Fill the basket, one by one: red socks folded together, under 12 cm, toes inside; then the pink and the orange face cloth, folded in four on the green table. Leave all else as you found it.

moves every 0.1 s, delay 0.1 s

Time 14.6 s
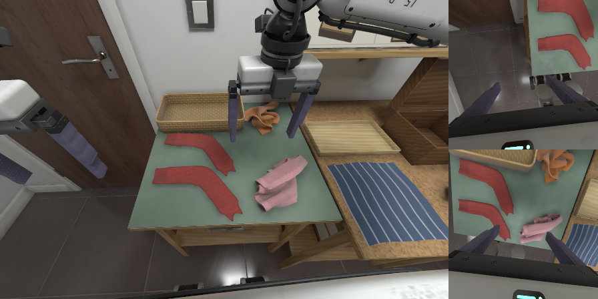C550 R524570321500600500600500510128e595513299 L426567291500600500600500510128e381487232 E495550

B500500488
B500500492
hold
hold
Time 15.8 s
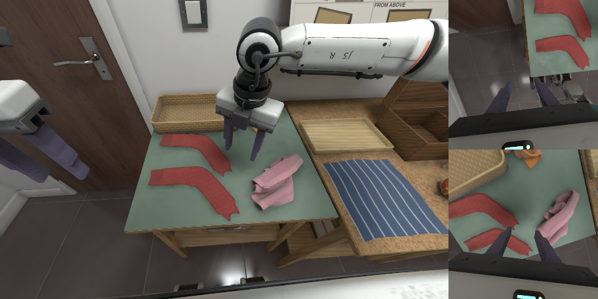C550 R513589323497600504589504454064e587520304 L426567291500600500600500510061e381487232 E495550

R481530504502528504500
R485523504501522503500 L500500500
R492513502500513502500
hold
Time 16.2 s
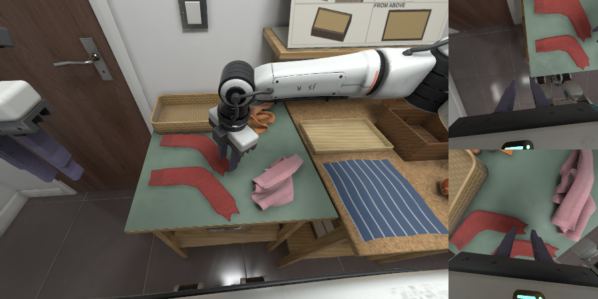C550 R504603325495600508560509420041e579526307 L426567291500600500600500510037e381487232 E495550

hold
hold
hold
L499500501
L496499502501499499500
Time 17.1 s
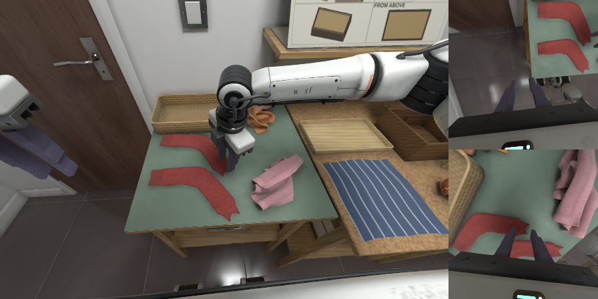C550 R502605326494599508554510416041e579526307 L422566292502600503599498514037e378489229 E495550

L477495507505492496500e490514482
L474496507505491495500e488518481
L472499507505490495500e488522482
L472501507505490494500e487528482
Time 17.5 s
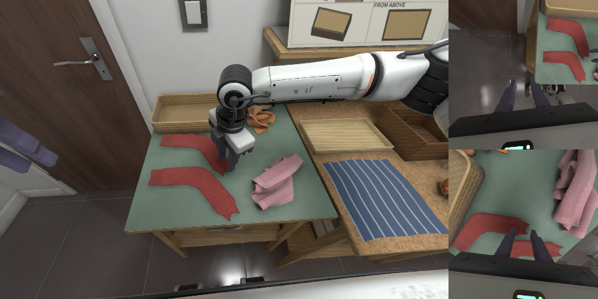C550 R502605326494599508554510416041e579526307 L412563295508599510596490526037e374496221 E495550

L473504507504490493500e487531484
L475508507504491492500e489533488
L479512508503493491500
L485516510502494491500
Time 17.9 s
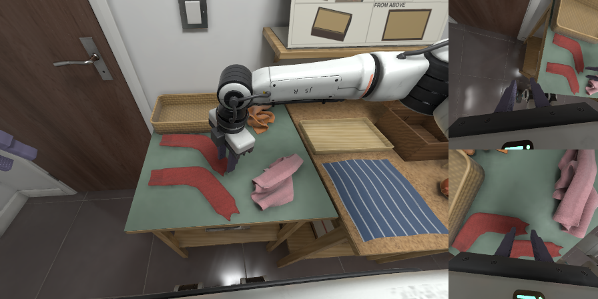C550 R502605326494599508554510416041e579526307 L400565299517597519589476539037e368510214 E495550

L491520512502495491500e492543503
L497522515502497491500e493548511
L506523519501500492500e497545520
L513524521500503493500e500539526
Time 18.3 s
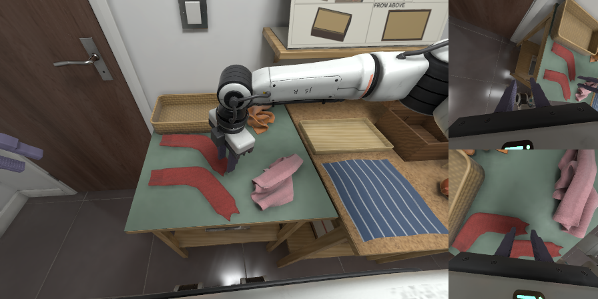C550 R502605326494599509554510416041e579526307 L396572303529593524582463544037e365529216 E495550

L520522525500505494500e504534532
L525519527499506496500e506527535
L530517527499508498500e509520540
L533513528500510500500e511515541
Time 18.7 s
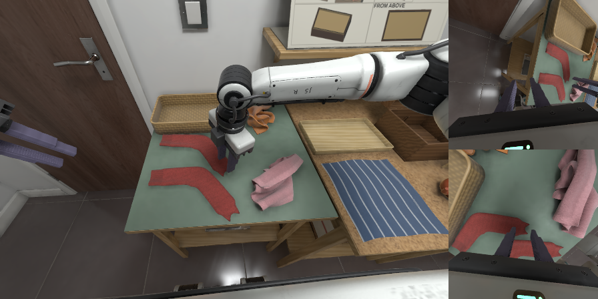C550 R502605326494599509554510416041e579526307 L404584315541589521580454539037e366544229 E495550

L535509527500510502500e514509543
L534505526500511504500e516503543
L533502525501511506500e517496541
L530499523501510508500e517491537
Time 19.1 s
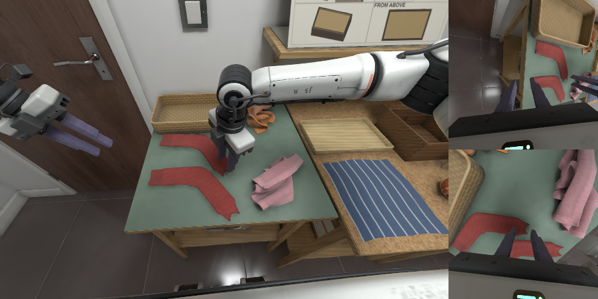C550 R502605326494599509554510416041e579526307 L419588327541590513587457525037e372548249 E495550

L527496521502510509500e518488535
L524494519502509510500e519486532
L520493517502508510500e518485527
L516493515503507510500e516484522
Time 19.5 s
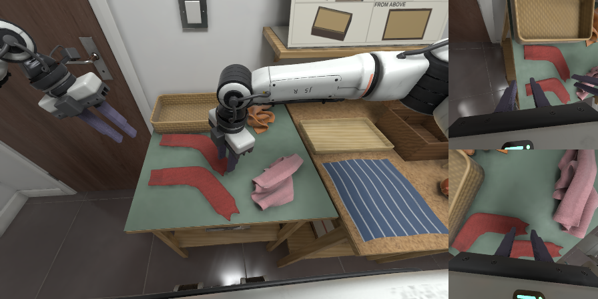C550 R502605326495599508554510416041e579526307 L432586337530595509595469511037e381543265 E495550

L513492513503506509500e514483518
L510492511502505508500e513485515
L507493510502504507500e512486513
L505494508502503506500
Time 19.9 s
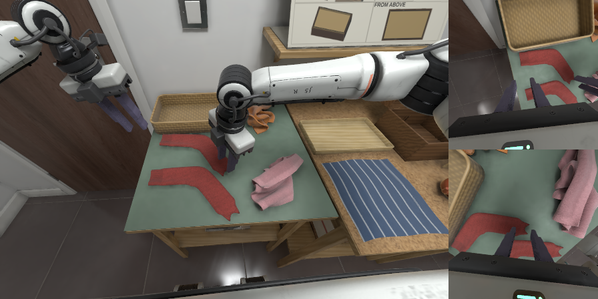C550 R502605326495599508554510416041e579526307 L437583342518598510598481501037e388536274 E495550

L503495505502502504500
hold
L500499501500500501500
hold
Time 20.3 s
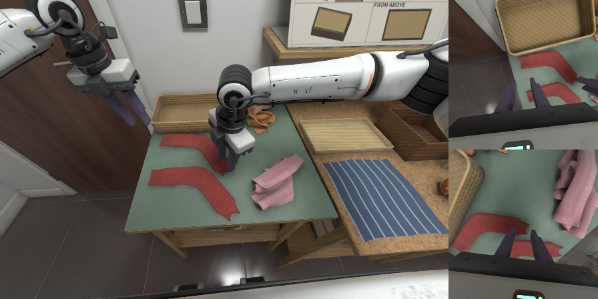C550 R502605326494599508554510416041e579526307 L439581345511599511599489497037e390533277 E495550

L501500500
hold
L500502501
L501513507
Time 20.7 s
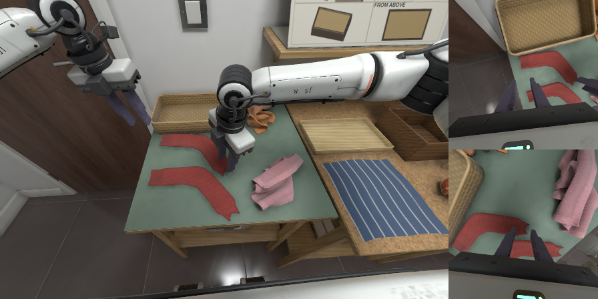C550 R502605326494599508554510416041e579526307 L439581345510599511599490497037e391533278 E495550

L504525514
L506537521
L507544525
R500500500501500500500 L506540523501500499500
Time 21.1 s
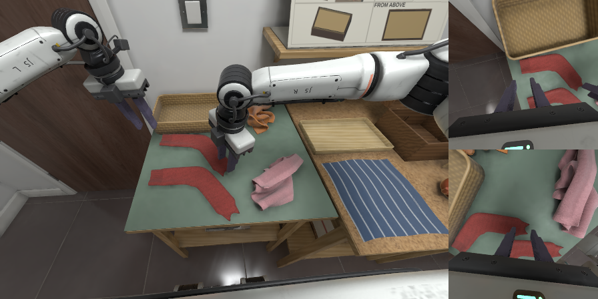C550 R502605326494599508554510416041e579526307 L441591351510599511599490497037e395537281 E495550

L504531518
L502516509
L500505503
hold
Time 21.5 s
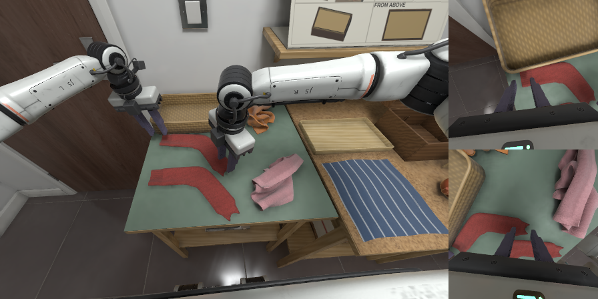C550 R502605326494599509554511416041e579526307 L442605358511599511599489497037e401542284 E495550

hold
R500508500 L500507501
R500516500 L500515501
R500520500 L500520502
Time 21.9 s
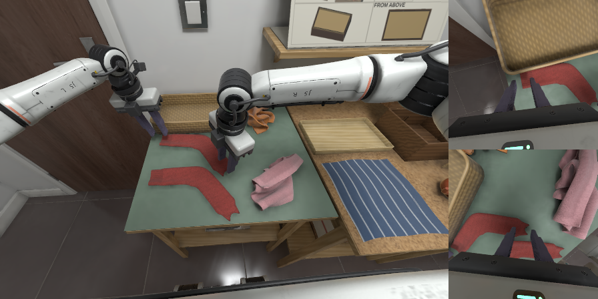C550 R502606326494599509554511416041e579527307 L442606359511599512599489497037e401543284 E495550

R500520500 L500520502
R500519500 L501519502
R500517501 L500517502
R500511500 L500510501
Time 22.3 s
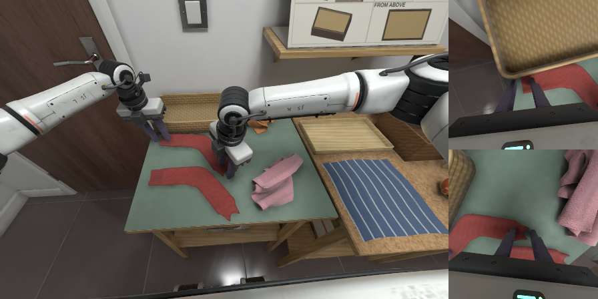C550 R502615326494599509554511416041e578531307 L442615360511599512599489497037e402547285 E495550

hold
hold
R498510502500500500486 L502509501499500499487
R497509504500500500473 L504508501499500499475
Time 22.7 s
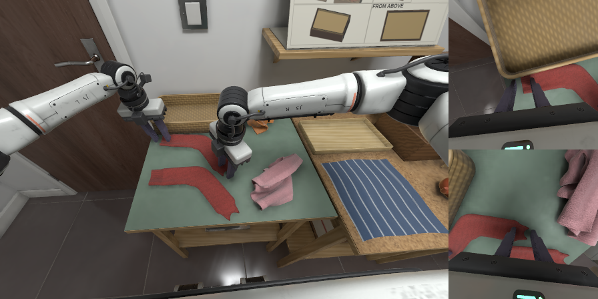C549 R502615326495599509554510416041e578532308 L442615360510599512599490497037e402547285 E495550

R496508507501500501500 L507507501
R494507509502500502460 L509506501500501498462
R493505512503500502490 L511504501
R497504507501500500495 L506503500
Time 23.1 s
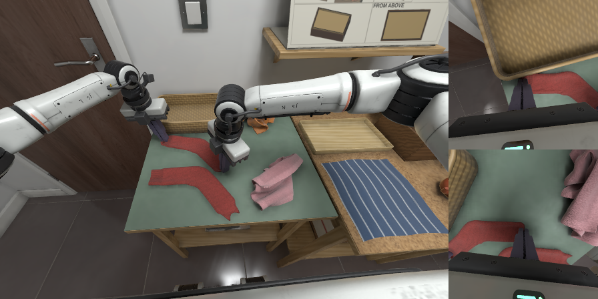C550 R501615328494600508554510416002e576532308 L445615360511599511599490497002e404547286 E495550

hold
R500503502
hold
hold
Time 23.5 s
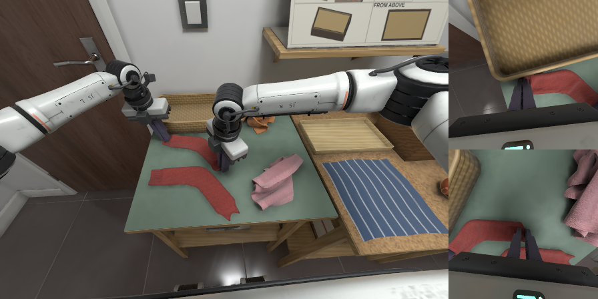C550 R500615329495600508554510417011e575532308 L446615360511599511599489497002e404547286 E495550

hold
hold
R501491497 L501490495
R502478492500500500500 L501477489
R502469482500499500500 L500469478499499500500
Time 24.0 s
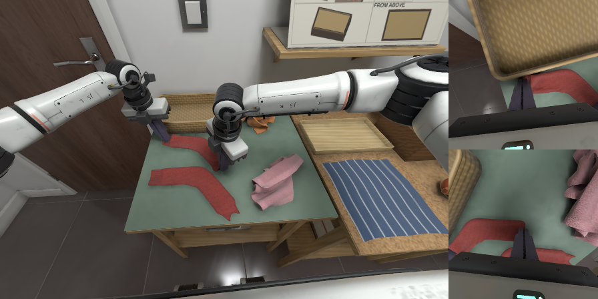C550 R500614328495599509554510416002e576531307 L446613359511599511599489497002e403546285 E495550

R503470472500498500500 L500471467497498499500
R504483465501497501500e511485496 L500483458496497499500
R504496460500496501500 L501496452494496499500
R504502458500495500500 L501503450494495498500
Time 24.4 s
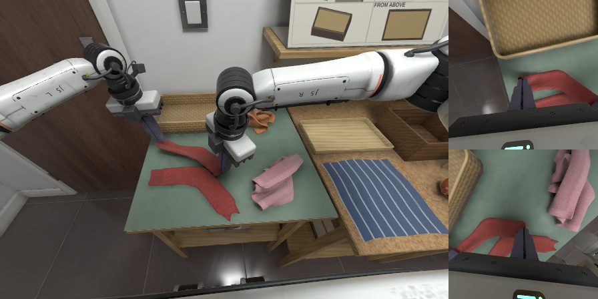C550 R502602317493599510556512418002e580524306 L446602346511599509599489500002e394542279 E495550

R504504459500495500500 L501505452494496498500
R504509466500496500500 L501509460495497498500
R503515476 L501515470496498499500
R501519484 L500520480
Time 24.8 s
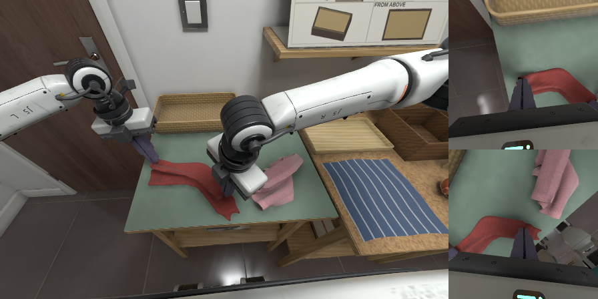C550 R503603301492599511561514422002e582524306 L447603328513599504599487506002e385544271 E495550

R500520489500499501500 L500520487e495504493
R501513494 L500513494
hold
L500501500
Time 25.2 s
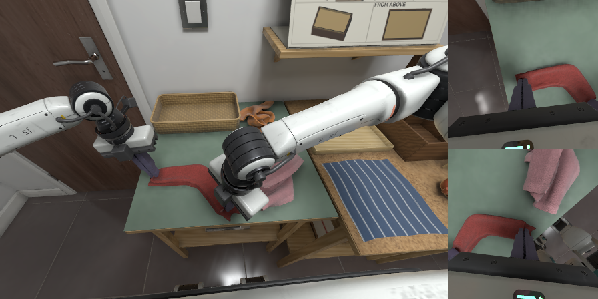C550 R504612295491599511562514423002e581528306 L447611320514599501599486508002e383546267 E495550

hold
hold
R500500499499500499516 L500499500500500500511
R500500498499500499534 L500498500500500500524
R500499498499500499500 L500497500
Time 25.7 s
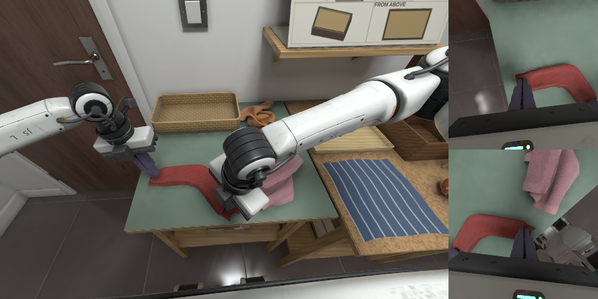C550 R504612294492599510562513423002e581528306 L447611319514599501599486508002e383546267 E495550

R501499498499500499540 L500497500500499500535
R501500498499500499535 L500497500
R501501499499500499524 L499496500500500500508
R501503499499500499500 L498491500
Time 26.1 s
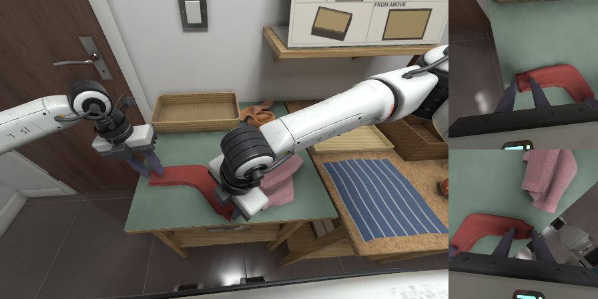C550 R504611293493599508562511423050e580528307 L447610319514599501599486508037e383546267 E495550

R501506498 L496487500
R500509499 L495483500
R500510500500500500489 L494481499
R499507502 L489486498499499497500
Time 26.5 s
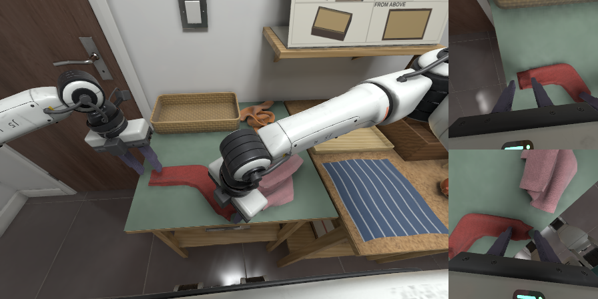C550 R505614293494600508562510422061e579529307 L445605320514599502599486508044e382544267 E495550

R497505504501500501476 L485492498500498493500
R496505506502500501500 L483495498500497492500
R493505510504501503468 L482495498500497492500
R492504510504501503500 L482495498499498492500
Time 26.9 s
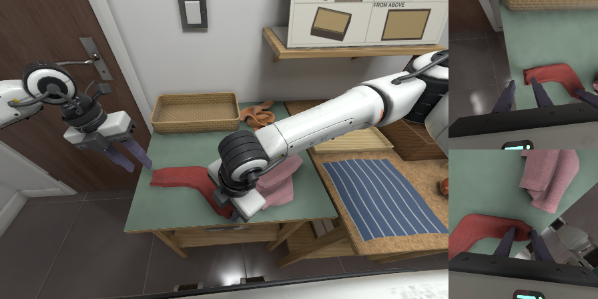C550 R504615293494600507563509423044e579530307 L440600319520598502597480510044e377542260 E495550

R494504507503500503490 L482495498499498492500
R492504509503500503490 L482495499500497492500
R495504507502500502493 L482495498500497492500
R495505507502501502493 L483495498499498492500
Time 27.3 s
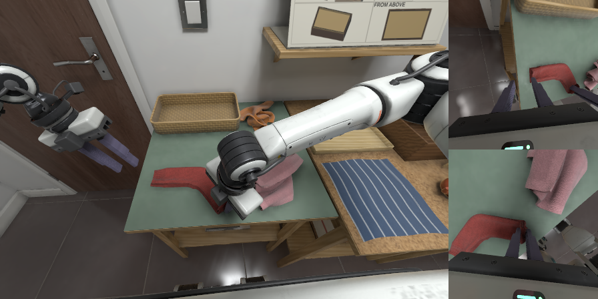C550 R502615296492599511562514423015e578530307 L431597317533594503593467515044e372542251 E495550

R495505507503501502493 L485495499499498493500
R495505507502500502492 L491498499
R498505503501500501495 L497500500
L500500500500500500500
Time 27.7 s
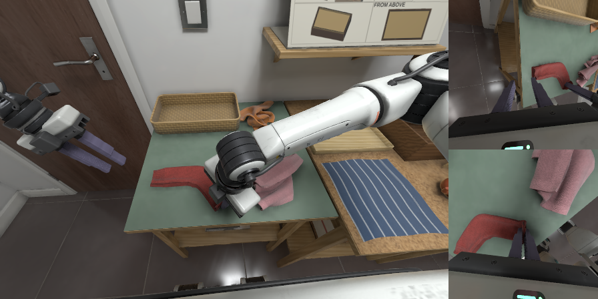C550 R500615298490599513562516423007e578531307 L426595316542591504589458517044e369541245 E495550

hold
hold
L500501501
hold
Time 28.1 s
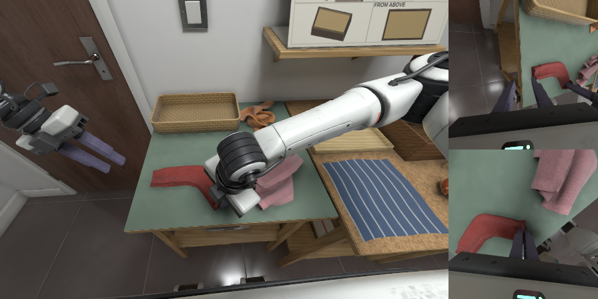C550 R500615298489598514562518423005e578531307 L425595316542591504589458517044e369541244 E495550

hold
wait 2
R496491503499500499500
R489477508
R478469515496500498500
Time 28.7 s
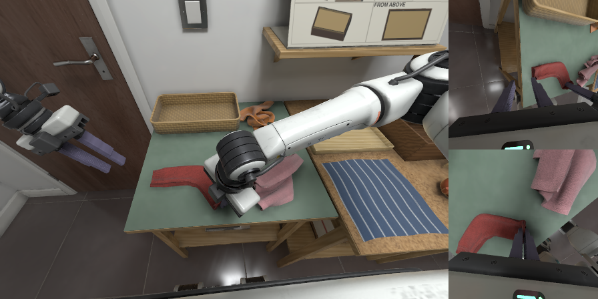C550 R500614298489598514561518423005e578530307 L425595316542591504589458517044e369541245 E495550

R470470519492498496500
R465479521490489496500
R466490521491479497500
R473499519494472498500
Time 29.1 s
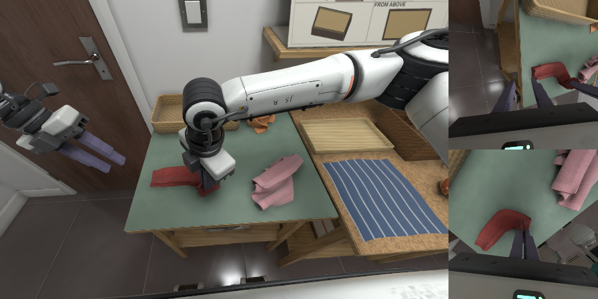C550 R487601306494600502568506427005e566525308 L425595316542591504589458517044e369541244 E495550

R479504516496469500500
R482508514497468501500
R484510513497468502500
R484510512498468503500
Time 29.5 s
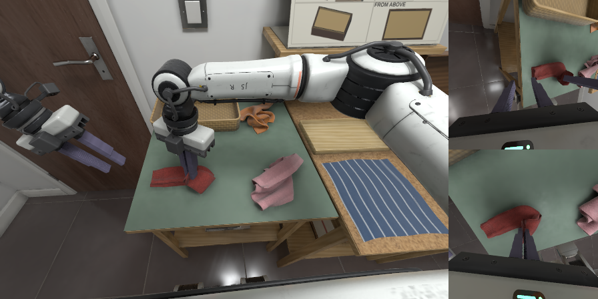C550 R477602313497600491593500463005e553529308 L425595316542591504589458517044e369541244 E495550

R484511511498470503500
R485514507498479502500
R488516503499489501513
R493509502501495501500
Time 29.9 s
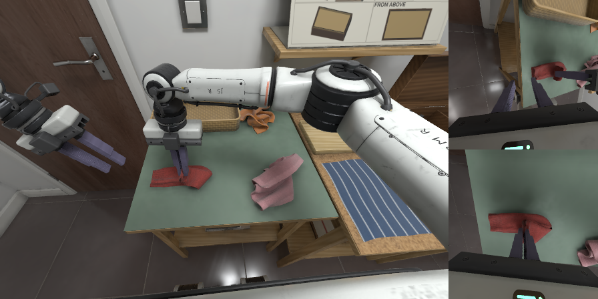C550 R470607318498599486600502503005e543535306 L425595316542591504589458517044e369541244 E495550

R498501501501498501530
hold
R500496500
R502485501
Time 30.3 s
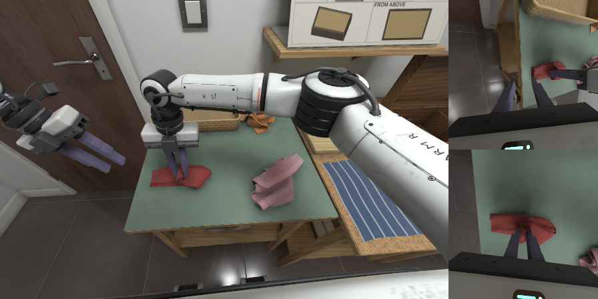C550 R468610318498599486600503508029e541536306 L425595316542591504589458517044e369541244 E495550

R507473501
R520467500
R533467500
R544475500
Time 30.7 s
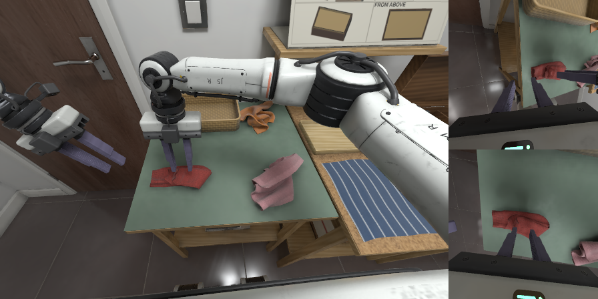C550 R472599318498599486600503508035e546531307 L425595316542591504589458517044e369541244 E495550

R551485500e552488502 L501500500
R554491503501500501500e557491498 L504501500500501502500
R555492506502500503500 L508503501500501505503
R554493510504501505500 L512504501500502507500
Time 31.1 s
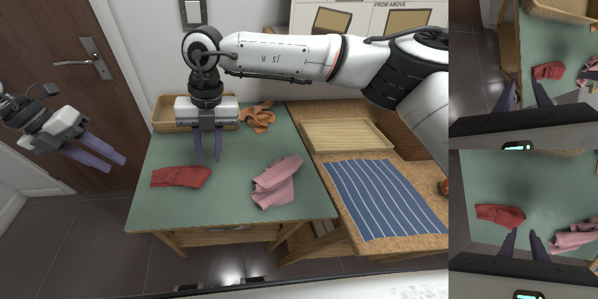C550 R494591319496599488600505508035e569525308 L426596316541591503589459517044e370541245 E495550

R553495513505501506500 L515504501500503508500
R553496515505500506500 L516505501500503509500
R553495515506500507500 L516506502500503510505
R553495515506501507500 L516506501500503510500
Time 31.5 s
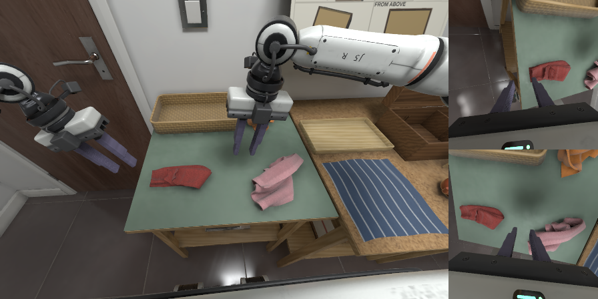C550 R517588325487599495599513508035e596526301 L432597317530595502594470514047e373542252 E495550

R551495514506501507500 L516505501500503509500
R543496512505500506500 L513504501500502507500
R534497509504500504500 L510503501500502505500e508496513
R518498505 L505502500500501503500e505495508
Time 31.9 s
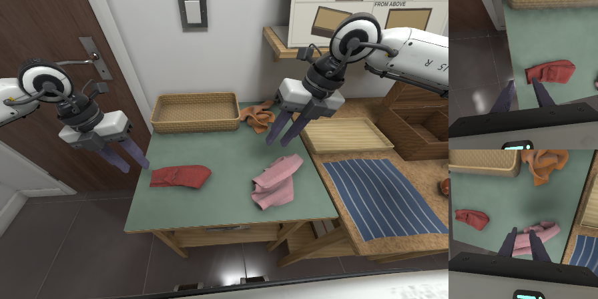C550 R537586330477597504597523508035e617529286 L438600318518598501598482510049e378542261 E495550

Le502498503
R500500501
hold
R500500500 L501501500500500500503
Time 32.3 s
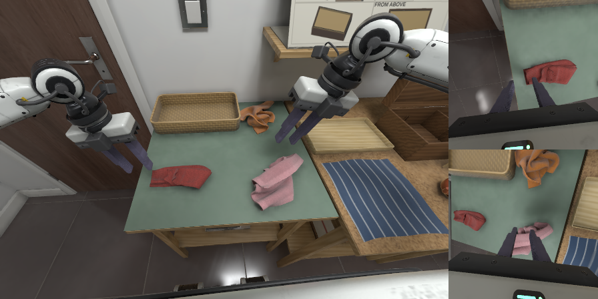C550 R544585332474596506596525509035e621530282 L440600318514599500599486509049e379541263 E495550

L507510500500501501500
L513520499500501502504
L514524499501500502500
L512524499501500502500
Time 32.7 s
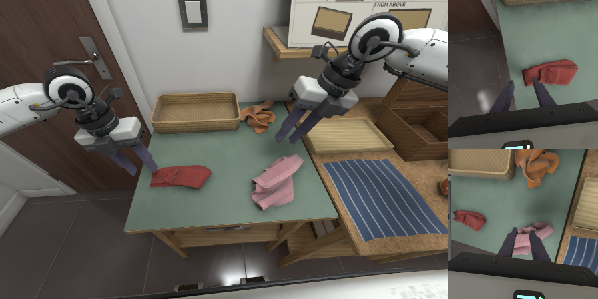C550 R544585332474596506596525509035e620530283 L443605317513599500599487508053e381543265 E495550

L507522499
L502519500500500500490
L502511500500500499500
L504504501500500499479
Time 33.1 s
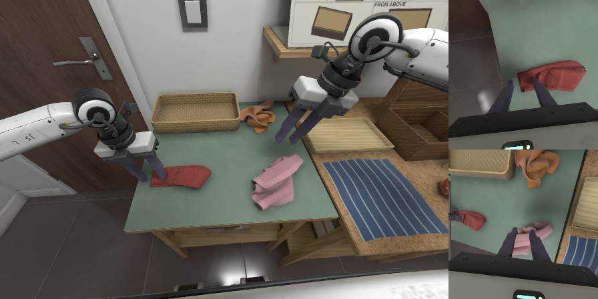C550 R544585332474596506596525509035e620530283 L447614317511599501599489508053e383547267 E495550

L507504501500500498500
L510504501500500496478
L510504500500501496500
L508503500500501497490
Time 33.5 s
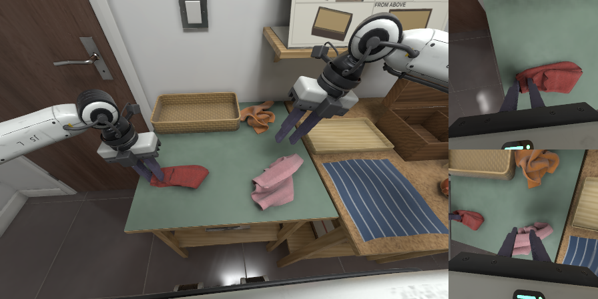C550 R544585332474596506596525509035e620530283 L448615318512599501599488508022e383548268 E495550

L510504500500500497490
L506504500500500498494
L506504499500500497494
L506504499500500497493
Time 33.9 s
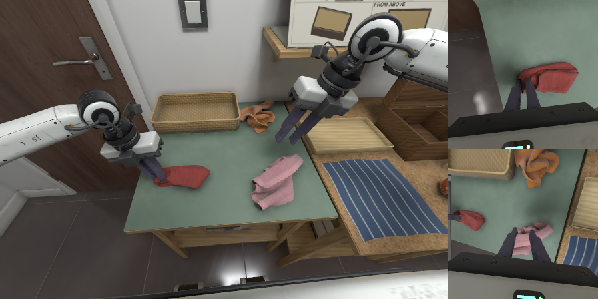C550 R544585332474596506596525509035e620530283 L451615318515599501599485508013e384548268 E495550

L506504499
L502504499
hold
hold
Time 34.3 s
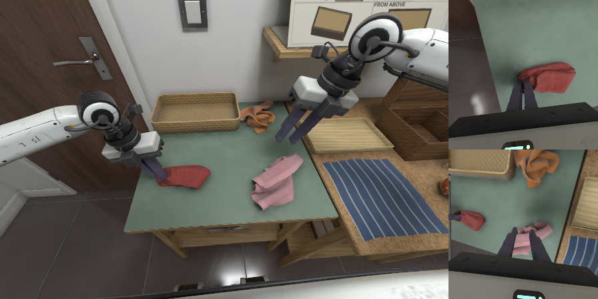C550 R544585332474596506596525509035e620530283 L452615318518598502598482508006e384549268 E495550

L500504499499500500490
hold
hold
hold
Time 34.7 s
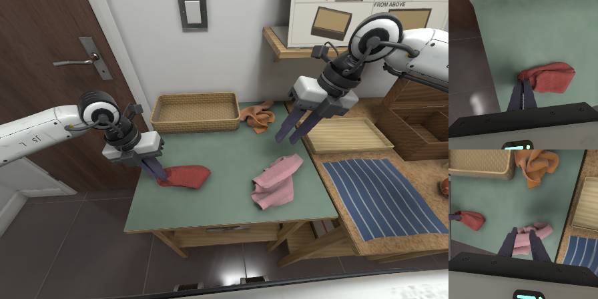C550 R544585332474596506596525509035e620530283 L452614318518598501598482508004e384549268 E495550

L504490499500500501500
L509474499500500502500
L520463499500500505500
R500500500500500501500 L530461497499502510500
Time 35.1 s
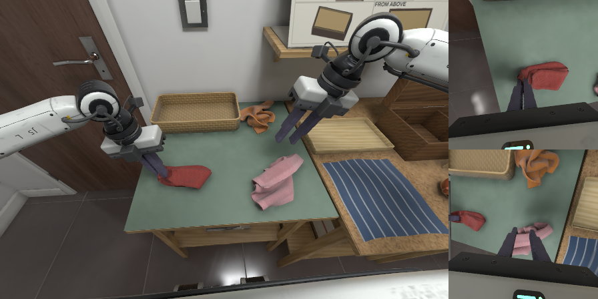C550 R544585332474596506596525509035e620530283 L455607318516599502598484508004e385547269 E495550

L540474496499508516500
L546491496499514520500
L543508496499517520500e569479538
L534519497499517517500e561485525
